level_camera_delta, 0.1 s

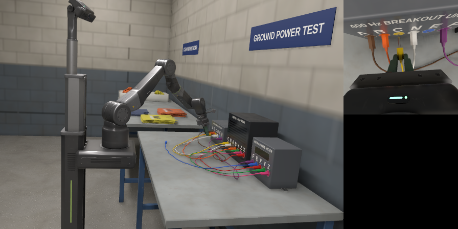R 276 459 1950, 34 94 7, 19 0 -98, 17. Base. Camera 1370, 1 17 99, 100 -7 0

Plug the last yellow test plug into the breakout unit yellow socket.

R506499501500501499483 B500500500
